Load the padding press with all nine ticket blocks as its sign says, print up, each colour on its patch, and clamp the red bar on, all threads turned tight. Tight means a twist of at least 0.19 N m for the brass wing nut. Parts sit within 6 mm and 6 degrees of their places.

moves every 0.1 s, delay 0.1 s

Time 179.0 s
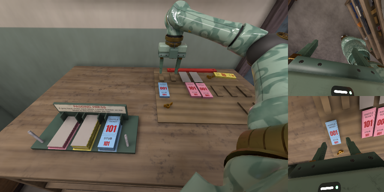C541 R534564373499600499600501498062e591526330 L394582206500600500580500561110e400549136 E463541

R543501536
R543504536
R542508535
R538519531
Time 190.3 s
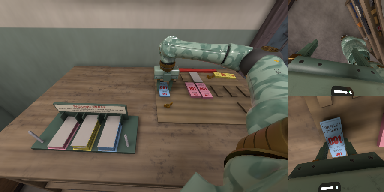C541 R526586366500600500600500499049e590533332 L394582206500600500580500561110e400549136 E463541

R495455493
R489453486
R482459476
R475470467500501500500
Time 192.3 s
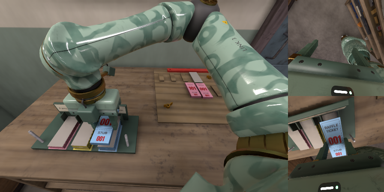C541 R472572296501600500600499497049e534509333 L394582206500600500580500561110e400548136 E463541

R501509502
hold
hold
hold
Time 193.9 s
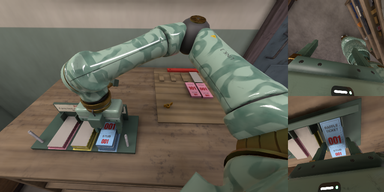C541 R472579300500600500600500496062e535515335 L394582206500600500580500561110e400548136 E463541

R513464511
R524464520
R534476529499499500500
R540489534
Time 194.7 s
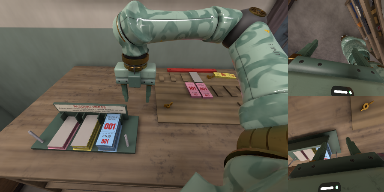C541 R500564323499600500600501498062e572515335 L394582206500600500580500561110e400549136 E463541

R547501533
R547501532
R547500531500499498500
R548500531
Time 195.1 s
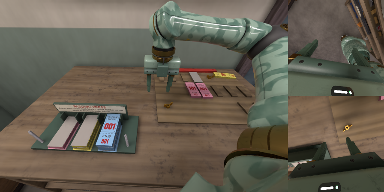C541 R520564338499600500600501499062e591522329 L394582206500600500580500561110e400549136 E463541

R548501531
R549501530
R549500529500499499500
R549501529
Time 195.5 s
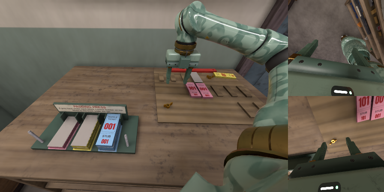C541 R540564351499600500600501500062e604530322 L394582206500600500580500561110e400549136 E463541

R549504529
R548509528
R544520525
R537530521
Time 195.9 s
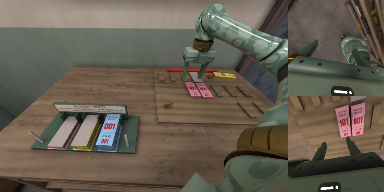C541 R560569363499600500600501500062e610536316 L394582206500600500580500561110e400549136 E463541

R523531513501499499500
R511527506
R504516502
hold
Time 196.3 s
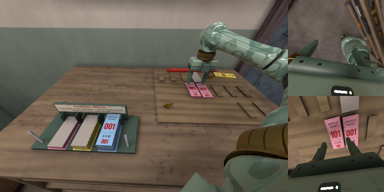C541 R566579367499600500600501501062e613538313 L394582206500600500580500561110e400549136 E463541

hold
hold
R500507502500500500460
R500514505500500499460
R500517505500500499460
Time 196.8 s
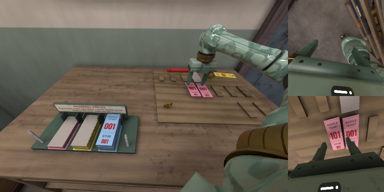C541 R566582368500600500600500501062e612538314 L394582206500600500580500561110e400549136 E463541

R500515502
R501511500
R500507500500501500488
R497503500
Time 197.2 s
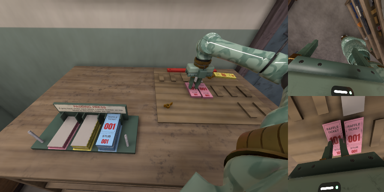C541 R566588369501600500600499501022e612539314 L394582206500600500580500561110e400549136 E463541

R493501500500500500500
R491501500
R492500500
R496496500
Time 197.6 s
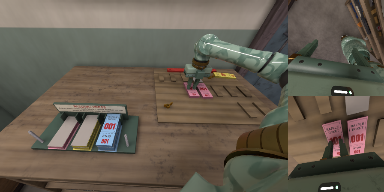C541 R563588369500600500600500500020e611538316 L394582206500600500580500561110e400549136 E463541

R499490500
R500487500
R500487499500500500540
R500485496500500500540
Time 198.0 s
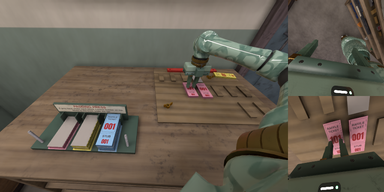C541 R562584369500600500600500500021e611537316 L394582206500600500580500561110e400549136 E463541

R499484493500500500527
R500490494
hold
hold
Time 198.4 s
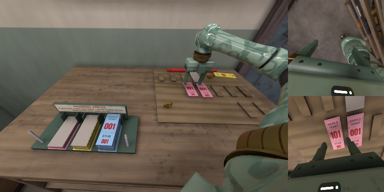C541 R562579367501600500600499500062e611537315 L394582206500600500580500561110e400549136 E463541

hold
hold
hold
R501509500
R501518500500500501500
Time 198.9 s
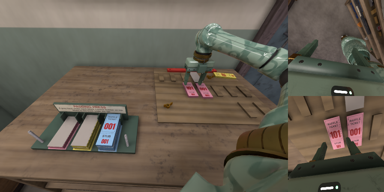C541 R562580367501600500600499500062e611537315 L394582206500600500580500561110e400549136 E463541

R502522500
R501520499
R500514499
R500508500
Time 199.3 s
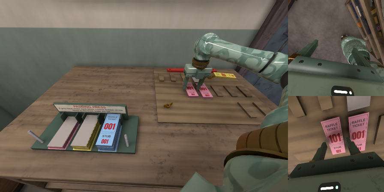C541 R563589367500600500600500500062e612538314 L394582206500600500580500561110e400549136 E463541

R501504500
hold
hold
R500500499500500500483
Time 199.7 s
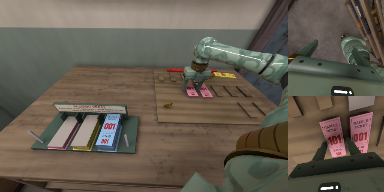C541 R563590367500600500600500500062e612539314 L394582206500600500580500561110e400549136 E463541

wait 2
R500499500
hold
R500499500500499500493
R500497500500500500504
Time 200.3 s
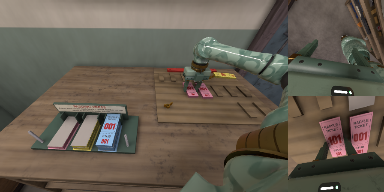C541 R563590367500600500600500500049e612539314 L394582206500600500580500561110e400549136 E463541

R500486500
R499472499
R495459497
R489452494
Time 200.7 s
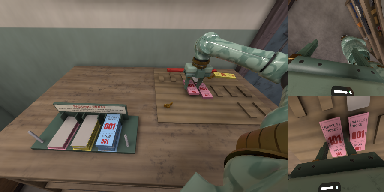C541 R562582367499600500600501500049e611537315 L394582206500600500580500561110e400549136 E463541

R478455488
R467463483
R459477479e484484514 Le499500500
R454488476
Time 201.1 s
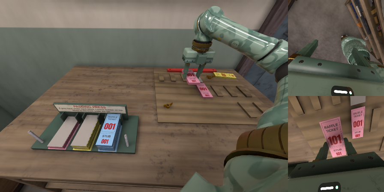C541 R551565361500600500600500500049e605532321 L394582206500600500580500561110e400548136 E463541

R453495474
R452499473500501501500
R451500474
R451500474
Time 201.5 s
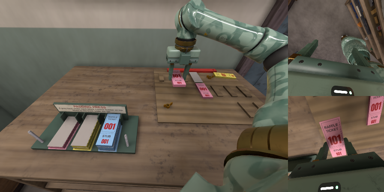C541 R531563350500600501600500499049e595525327 L394582206500600499580501561110e400549136 E463541

R451500474
R451500474
R451500473
R452500474
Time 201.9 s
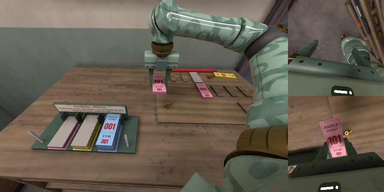C541 R510563338501600500600499499049e579518334 L394582206500600499580501561110e400549136 E463541

R451499474
R451499474
R451500473500501501500
R451500473
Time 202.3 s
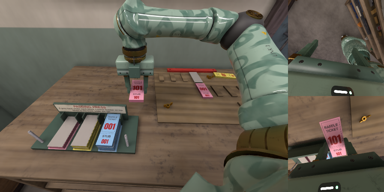C541 R489563327501600500600499499049e558512336 L394582206500600499580501561110e400549136 E463541

R451500474
R451500475
R451500474
R451500474500501502500
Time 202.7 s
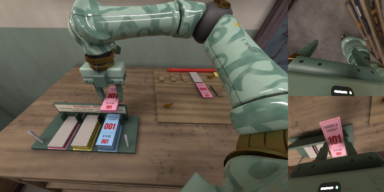C541 R469563315501600500600499498049e536508333 L394582206500600499580501561110e400549136 E463541

R451500474
R451500474
R451500474
R452502475
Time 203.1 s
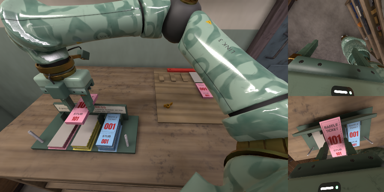C541 R448563304501600500600499497049e514507323 L394582206500600499580501561110e400549136 E463541

R457512480
R464523488
R479527497
R493525503
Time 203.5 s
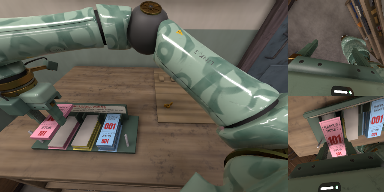C541 R431569296501600500600499497049e501513315 L394582206500600500580500561110e400549137 E463541

R500515504
hold
R500500500
hold
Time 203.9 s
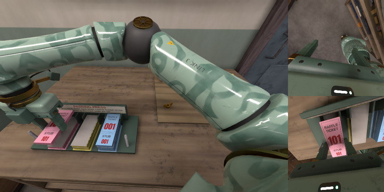C541 R430575297499600500600500497049e501516316 L394582206500600500580500561110e400549136 E463541

R500500501
R501504505500501499500
R501510508
R501517507
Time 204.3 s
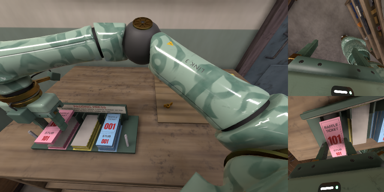C541 R430576299500600500600500497049e500517317 L394582206500600500580500561110e400549137 E463541

R501521504
R500517501
R500510500500500500513
R501505500
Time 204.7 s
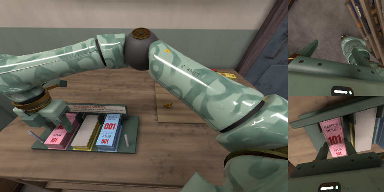C541 R430584300501600500600499497049e500522318 L394582206500600500580500561110e400549136 E463541

R501501500
hold
R500497499
R500485499
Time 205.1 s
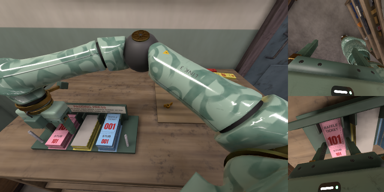C541 R430585300501600500600499496062e500522318 L394582206500600500580500561110e400549136 E463541

R502472501
R508461505
R517457510
R529467518
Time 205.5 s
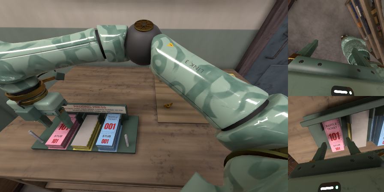C541 R433572302500600500600500496062e505513319 L394582206500600500580500561110e400549136 E463541

R540481524500500500500e540490524
R545492528
R547498529
R547500529
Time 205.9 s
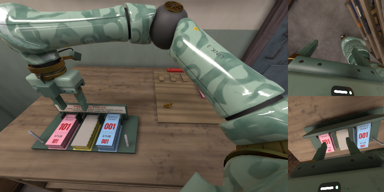C541 R449565313499600500600501497062e523510329 L394582206500600500580500561110e400549136 E463541

R547500529
R547501529
R547501529
R548500529e547510508
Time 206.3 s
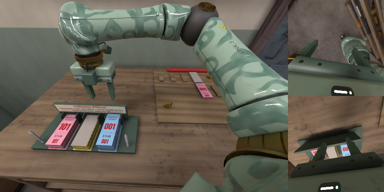C541 R469565326499600500600501497062e544511336 L394582206500600500580500561110e400549136 E463541

R547500528
R547501529500499499500
R547501529
R547501529
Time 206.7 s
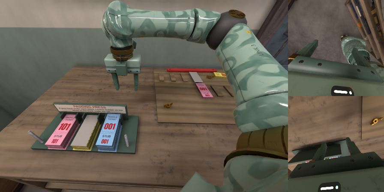C541 R489564339499600500600501497062e564516337 L394582206500600500580500561110e400549136 E463541

R547501529
R547501529
R548500529
R548500529500500499500
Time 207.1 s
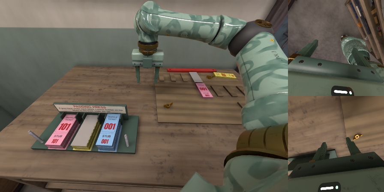C541 R509564352499600500600501497062e581521334 L394582206500600500580500561110e400549136 E463541

R547500529
R546500529
R547500529
R547501529500500499500
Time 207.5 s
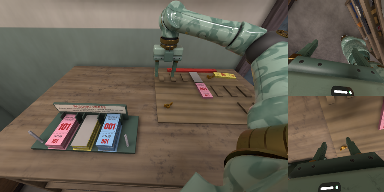C541 R529564365499600500600501498062e592526330 L394582206500600500580500561110e400549136 E463541

R547501529
R547500529
R547500529
R547500529
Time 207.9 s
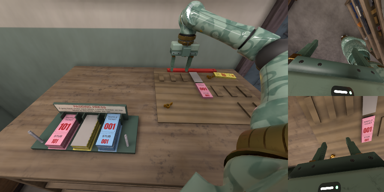C541 R549564378499600500600501498062e597529327 L394582206500600500580500561110e400549136 E463541

R547501529
R546504528
R545509527
R540519525
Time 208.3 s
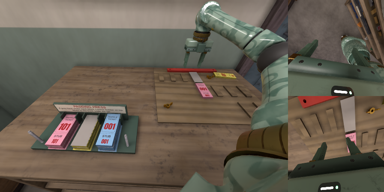C541 R568565391499600500600501498062e597530327 L394582206500600500580500561110e400549136 E463541

R533529521501499498500
R521530513
R509525506
R503515502
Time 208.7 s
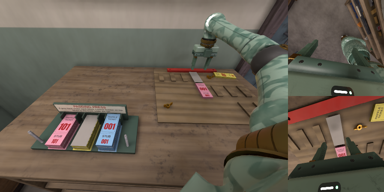C541 R580577398500600500600500498062e596533328 L394582206500600500580500561110e400549136 E463541

hold
hold
hold
R501508500
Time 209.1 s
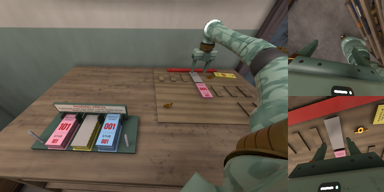C541 R580579399500600500600500498062e596534328 L394582206500600500580500561110e400549136 E463541

R501516500
R500519500
R500516500
R501512499
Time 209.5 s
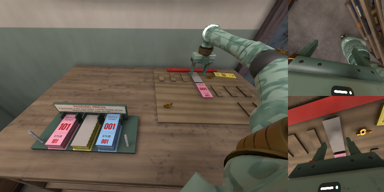C541 R580586399500600500600500498062e596536328 L394582206500600500580500561110e400549136 E463541

R501507499
R500503500499500501500
hold
R500500500500500500500
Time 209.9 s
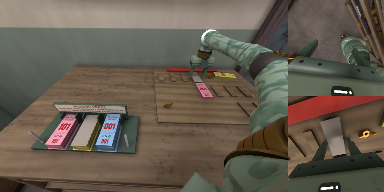C541 R580589399500600499600500498062e596536328 L394582206500600500580500561110e400549136 E463541

R500499499501500500483
hold
R501499500500500500500
R500500500
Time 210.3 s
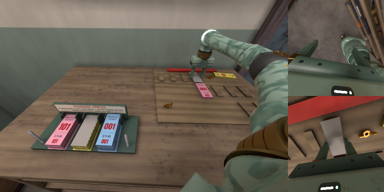C541 R580589399500600500600500498049e596536328 L394582206500600500580500561110e400549136 E463541

hold
R500500499500500500495
R501497500
R501486500
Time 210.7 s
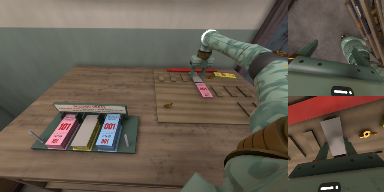C541 R580589399500600500600500498049e596536328 L394582206500600500580500561110e400549136 E463541

R499473499
R494460496
R488453492
R479458485e502485499
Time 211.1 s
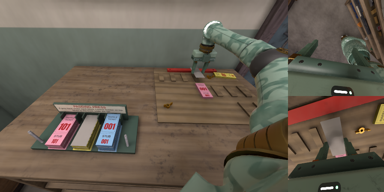C541 R579576398500600500600500498049e596532328 L394582206500600500580500561110e400549136 E463541

R469467479
R461479474499501500500
R457490471
R456497470
